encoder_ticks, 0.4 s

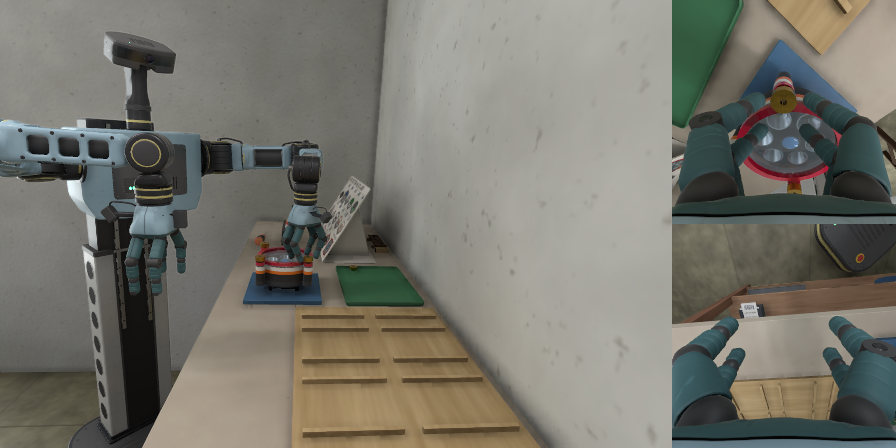R joints 103 41 -100 95 -81 87 102, 501 -163 162, 2 0 -100, -66 75 -1, 87, tips 19 -52 131, 19 52 131, -19 52 131, -19 -52 131. L joints 95 49 -96 99 -87 88 -46, 492 215 124, 0 1 -100, -10 -99 0, 36, tips 19 26 131, 19 -26 131, -19 -25 131, -19 25 131. Torso joints 704. Base. Camera 1146 -446 422, -62 75 -23, 76 65 5
3223,2509,913,3132,1129,3040,3213,87,19,-52,131,19,52,131,-19,52,131,-19,-52,131,3132,2609,955,3173,1056,3045,1519,36,19,26,131,19,-26,131,-19,-25,131,-19,25,131,704,0,0,2048

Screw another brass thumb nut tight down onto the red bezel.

3226,2509,915,3131,1131,3043,3213,88,19,-52,131,19,52,131,-19,52,131,-19,-52,132,3157,2565,927,3142,1076,3030,2257,36,19,26,131,19,-27,131,-19,-26,131,-19,25,131,701,0,0,2048
